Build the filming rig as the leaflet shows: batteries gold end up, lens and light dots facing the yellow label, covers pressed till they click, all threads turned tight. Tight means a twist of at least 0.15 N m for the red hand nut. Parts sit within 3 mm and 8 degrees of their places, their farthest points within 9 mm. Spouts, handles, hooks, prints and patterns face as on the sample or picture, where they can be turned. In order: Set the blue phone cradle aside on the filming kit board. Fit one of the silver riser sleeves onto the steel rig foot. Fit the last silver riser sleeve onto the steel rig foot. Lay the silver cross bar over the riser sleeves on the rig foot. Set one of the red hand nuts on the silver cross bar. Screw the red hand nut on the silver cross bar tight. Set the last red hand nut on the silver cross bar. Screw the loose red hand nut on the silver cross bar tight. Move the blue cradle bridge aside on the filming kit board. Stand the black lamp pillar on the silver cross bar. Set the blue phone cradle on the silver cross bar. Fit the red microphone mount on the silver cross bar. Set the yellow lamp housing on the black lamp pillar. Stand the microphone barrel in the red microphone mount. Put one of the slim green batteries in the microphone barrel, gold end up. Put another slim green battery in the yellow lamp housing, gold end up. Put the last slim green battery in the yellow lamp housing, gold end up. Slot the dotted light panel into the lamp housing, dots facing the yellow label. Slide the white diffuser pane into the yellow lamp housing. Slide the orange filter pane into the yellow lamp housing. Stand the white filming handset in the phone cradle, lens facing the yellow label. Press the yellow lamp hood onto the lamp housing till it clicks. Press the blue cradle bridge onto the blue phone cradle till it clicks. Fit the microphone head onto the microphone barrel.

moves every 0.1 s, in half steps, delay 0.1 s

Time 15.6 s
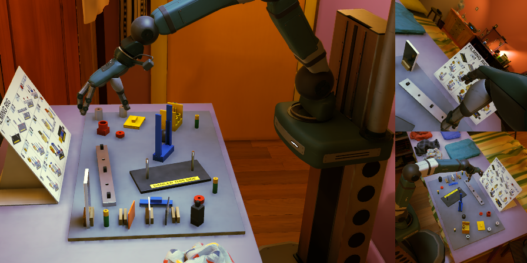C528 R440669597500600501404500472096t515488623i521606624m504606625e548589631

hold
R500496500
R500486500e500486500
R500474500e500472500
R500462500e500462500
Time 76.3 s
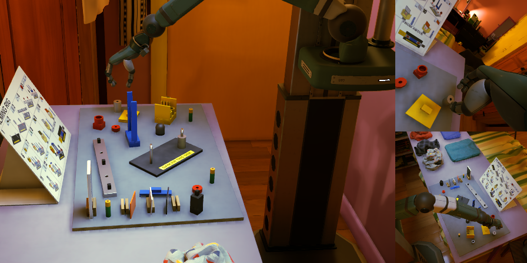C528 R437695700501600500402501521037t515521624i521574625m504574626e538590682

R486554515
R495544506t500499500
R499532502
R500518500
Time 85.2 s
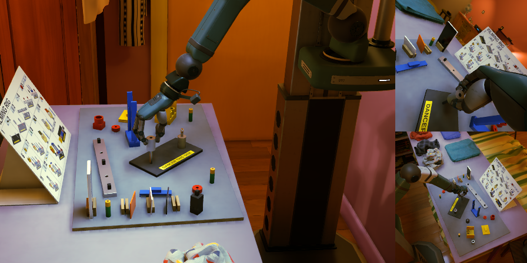C528 R470699611499600500406499465019t516529624i521564625m505562625e547578643

hold
R500516500
R500532500
R500540500
R500542500
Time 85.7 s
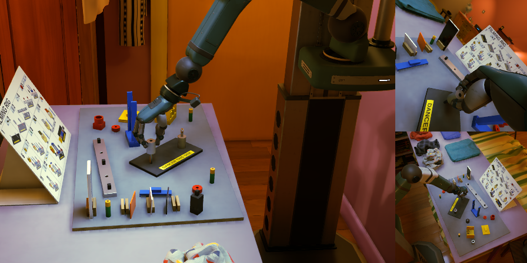C528 R470702611499600500406499465019t516529624i521564625m505562625e546580642

R500534500
R500524500
R500512500
hold
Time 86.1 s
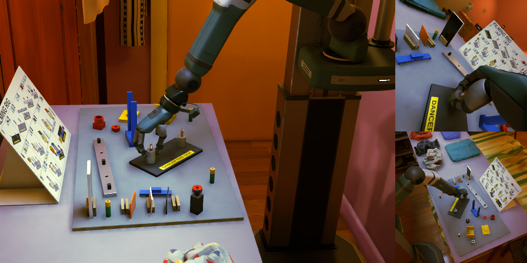C528 R470710610499600500406499465019t516529624i521564625m505562625e543585641

hold
hold
R509496495t501514496i500491497m500495498
R518492491500498500500t501518495i500489497m500494498
R524492489500496500500i499488496m500493497
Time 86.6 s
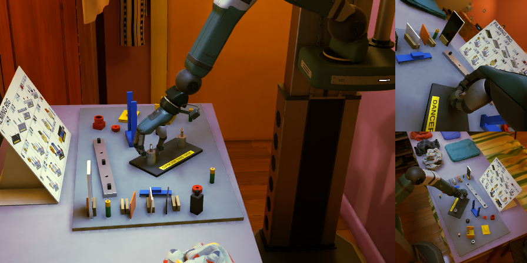C528 R470710610499600500406499465019t515529624i521564625m504562626e543585641

R528492488500496500500t504519494i499487495m500490496
R530494487500496500500t505520493i499484494m501488495
R528494488500496500500t505523492i499483494m501488495
R530494489
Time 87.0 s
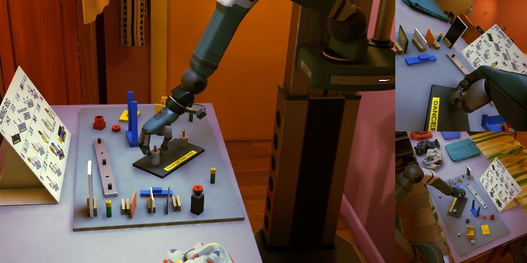C528 R474709608498600500407498463017t514532624i521564625m503564626e545583640

R530494489499496498500
R532496488t505522492m501487495
R531496491500496500500
R531496493500496500500
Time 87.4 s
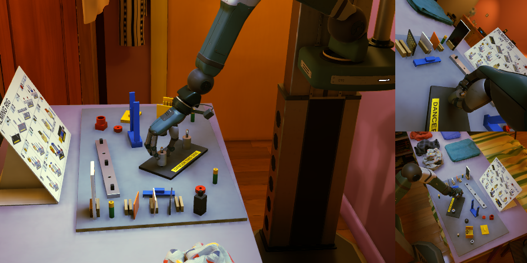C528 R479708606499600500408498461017t515532624i522564625m504564626e547581639

R531496493
R530496495501498498500
R528496496501496498500
R520496496
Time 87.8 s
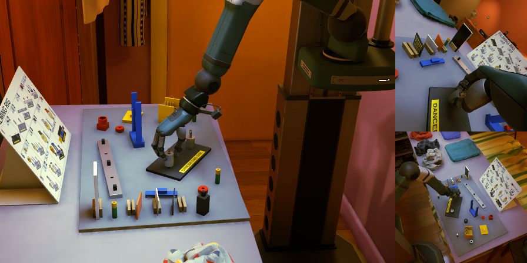C528 R484708605498600500409498459017t516532624i522564625m504563626e549578638

R510496499500500500500
hold
hold
hold
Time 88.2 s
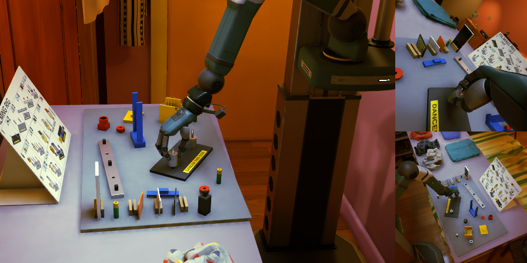C528 R487708605498600500409498458016t517532624i521564625m504562626e550578637

R502510499t501523491i499481493
R502522499t500524490
R500524494t500525490
R497518488500498500500
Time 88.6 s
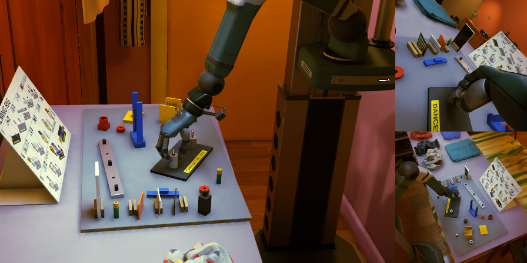C528 R487710604499600500409499458016t518531624i522563625m504562626e549579637

R493510483t501523491i498484494m501490495
R491508476500496500500t503527490i498485494
R486508467500496500500
R485506463500496500500t503530489m500492497
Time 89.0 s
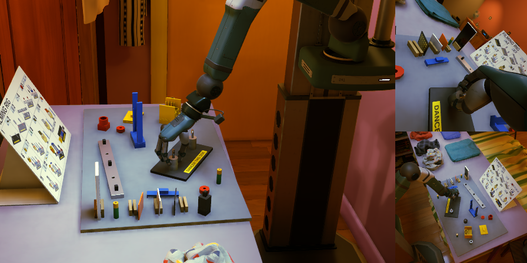C528 R486711603499600500410499457017t515528624i521559624m504560624e548581636

R488508466500496500500
R490508472
R492506481
hold
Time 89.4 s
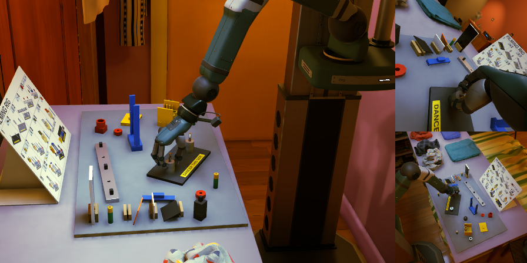C528 R484711597500600500411500455017t515528624i521559624m503559625e548583634

hold
hold
R501500496
R504494501t502528490
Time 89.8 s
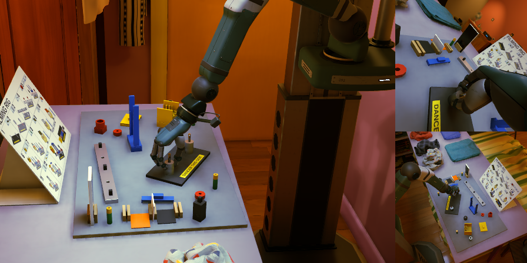C528 R483711597500600500411500454017t515528624i521560624m503559625e548583633

R511490503
R518488503
R523490501500498500500t503525491m501490495
R527492500t503522492i499483493m502488494
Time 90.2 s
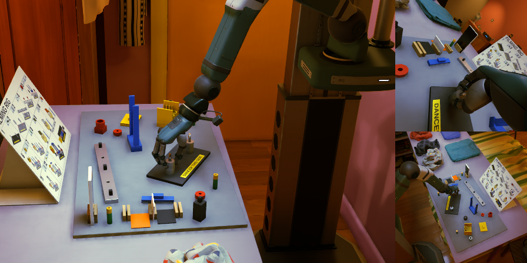C528 R485710597499600500411499454016t514531624i521563625m503563626e549581634

R529492500500498500500
R529494500500498500500
R528494502500498500500
R528494502500498500500
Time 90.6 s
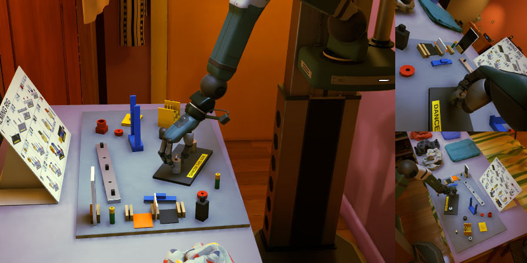C528 R490709597499600500412499453017t514531624i522563625m504563626e551579633

R528496504
R528496504502498499500
R528496504
R528496504500498500500
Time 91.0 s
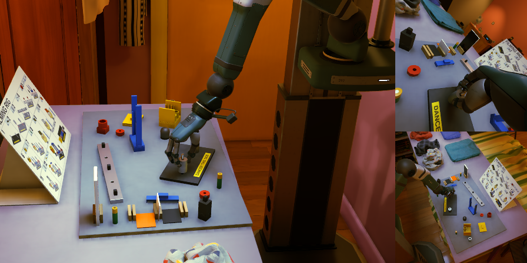C528 R494708597498600500413498452017t514532624i522563625m504563626e552577633

R528496504
R529494506501498498500
R527496507501498498500
R524496505t503521493i498482493m500487494
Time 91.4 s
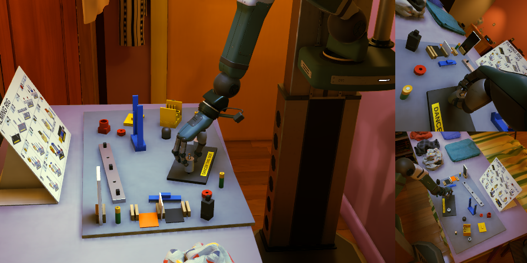C528 R499708598498600500413498450017t514532624i522563625m504563626e554575633

R518496505
hold
hold
hold
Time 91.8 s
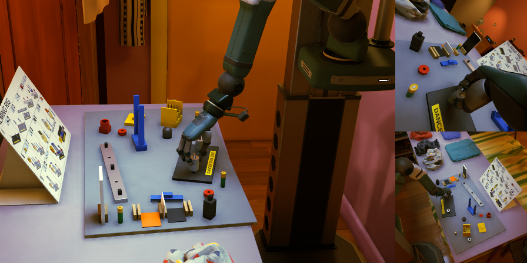C528 R502708599499600500413499450016t515531624i521563625m503562625e555574633

hold
R503506503
R504510507
R509506510
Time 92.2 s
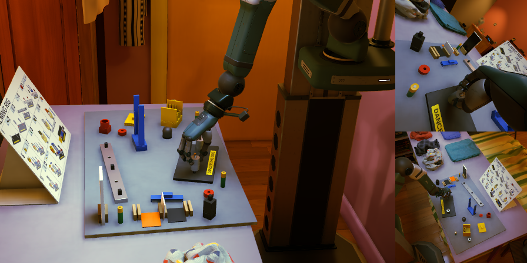C528 R502708599499600500413499450016t515531624i521563625m503562625e555574633

R516498512
R521494515
R523492516
R523490516
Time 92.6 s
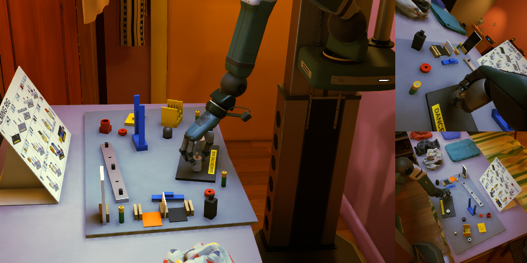C528 R504708600499600500413499450016t516531624i521563625m503562625e555573634

R522490517t500521492m502488495
R522490517
R522492519500502500500
R522494519
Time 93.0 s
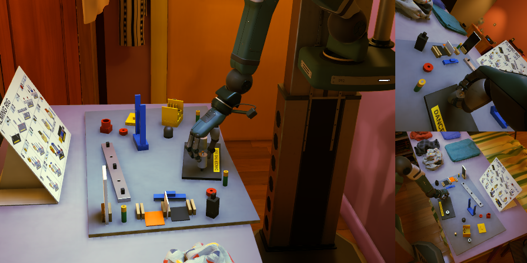C528 R508707603499600500413499450016t516531624i521563625m503562625e557571635

R520492519
R518492518t499520493i499481493
R518494518
R512496513
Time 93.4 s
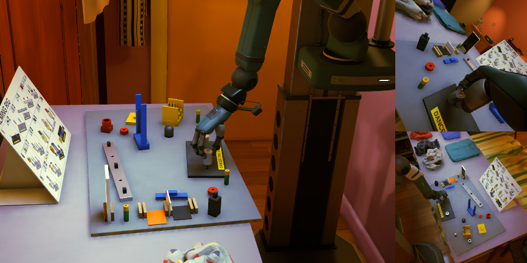C528 R512706606498600500413498451016t516531624i521563625m504562625e558569636

hold
hold
hold
hold
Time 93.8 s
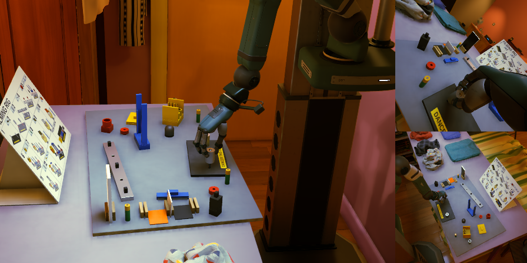C528 R513706607499600500413499451017t516531624i521563625m504562625e558568636

hold
hold
R501506502t499524491i499482493m501488494
R498514501
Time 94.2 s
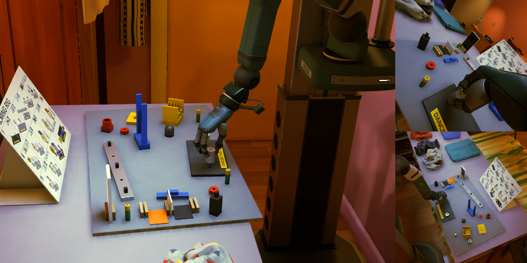C528 R513705607499600500413499451017t515530624i521562625m504561625e558568636

R498518499
R498518499
R498518499t502523492i498486494m501489495
R498518499t503518495i498490496m500491496
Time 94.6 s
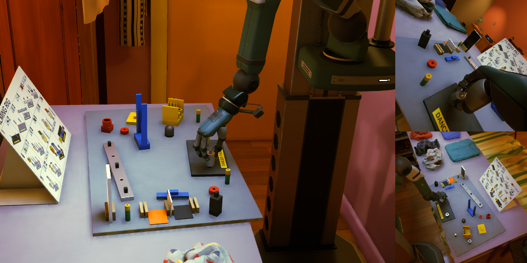C528 R513709607499600500413499451016t512529624i522560624m504561625e556571635

R496514495
R495510491
R492508488500498500500t504522493i499488496m501491496
R489506483t505526491i499487495m501490496
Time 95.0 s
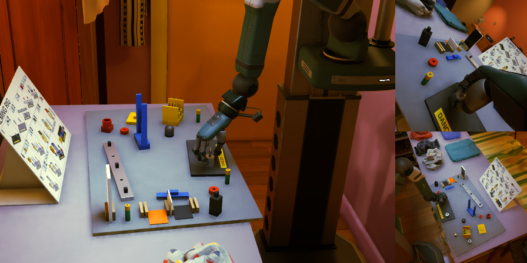C528 R513711606499600500413499451017t512528624i521559624m503560624e555574634

R485506477t506530490i499487495m501491496
R484506475499498502500i499489495
R487506477
R487506477500498500500
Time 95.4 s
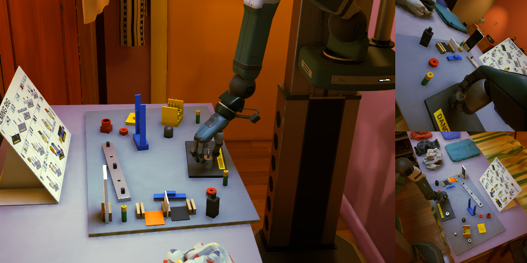C528 R511711604499600500414499450017t512526625i521557623m504558624e555574633

R487506477500496500500
R487504477
R494500485t507531489
R498496494499500502500
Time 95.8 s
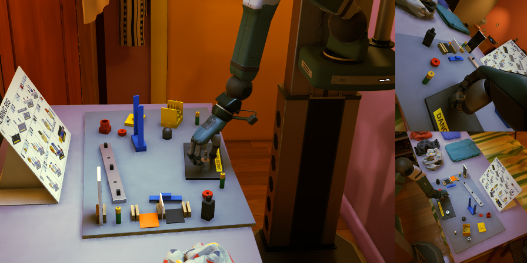C528 R509711600500600501414500448017t512526625i521557623m504558624e555575632

R499496498
hold
hold
hold
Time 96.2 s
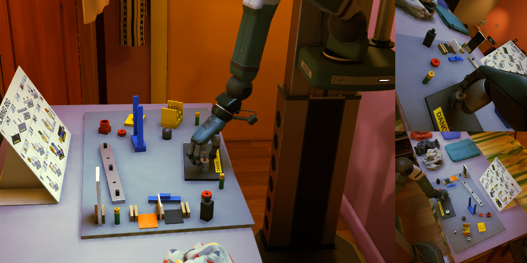C528 R508711600499600500414499448017t514528624i521559624m504559624e555575632

hold
hold
Rt502520494i499489496m501493497
Rt500506499i500497499m500498499
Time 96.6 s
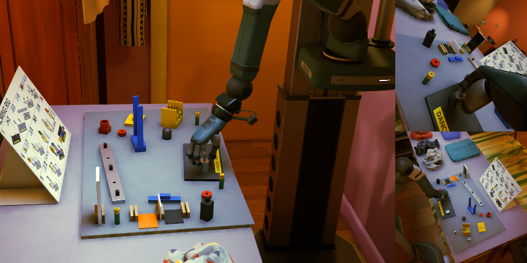C528 R508711600499600500415499448017t515528624i521560624m504560624e555575632

Rt500499500i500501500m500501500
R502498499t500497500i500503500m500503500
Rt500495500i500505500m500507500
Rt500485500i500518501m500518500
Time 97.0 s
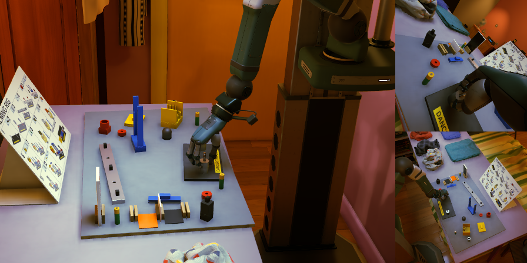C528 R508711600499600500415499448021t515526624i521562624m503561625e555575632

R500500500t500488500i500518501m501518500
Rt500493500i500511501m501512501
Rm500503500
hold
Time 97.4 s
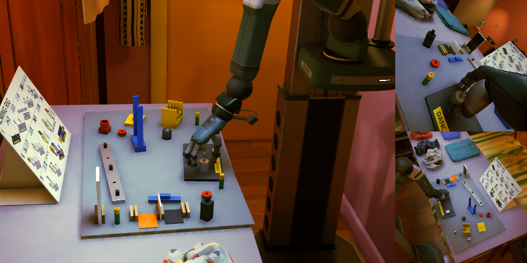C528 R508711600499600500415499448050t515514625i521579625m504579625e555574632

Rm500499500
R500498500
R500494500
R500482500
R500464500
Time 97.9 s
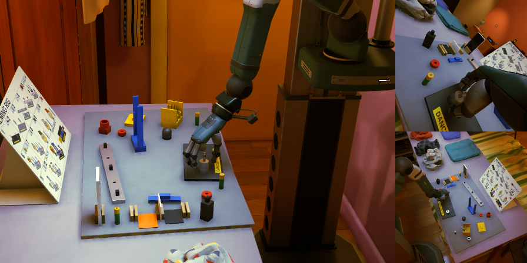C528 R508710600499600500415499448049t515514625i521579626m504579625e555574632

R498442501
R485432500500502500500
R454442499499508498500
R422464498498512499500
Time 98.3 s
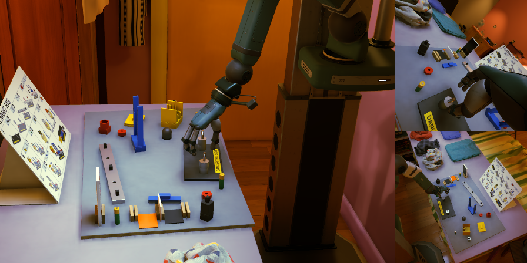C528 R506698600499600500414499449049t515514625i521579626m504579625e561566636

R403492497498514499500
R398512499498514499500
R396520499498514499500
R396522499498514499500
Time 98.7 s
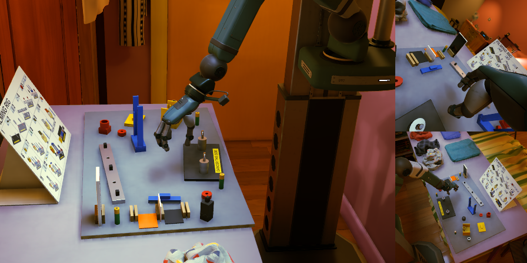C528 R486697599501600498409500458049t515514625i521579626m504579625e556570638

R394522500498512499500
R396522499496512501500
R398522501496512501500
R400520500496510501500
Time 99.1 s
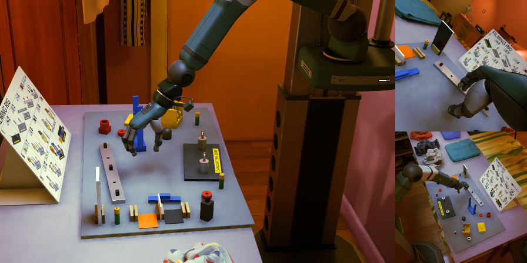C528 R464701598502600496406500467049t515514625i521579626m504579625e546583638

R408520500498510501500
R423520500498508501500
R444528502498506501500
R463532501
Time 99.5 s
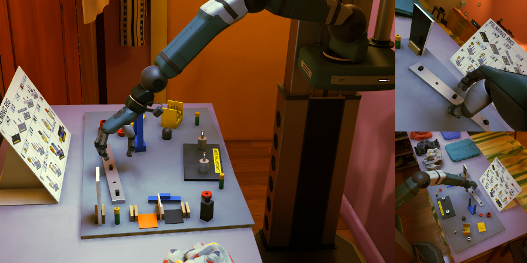C528 R445706598503600494404501473049t515514625i521579626m504579625e538599638

R481532499
R494524500
R500514500
hold
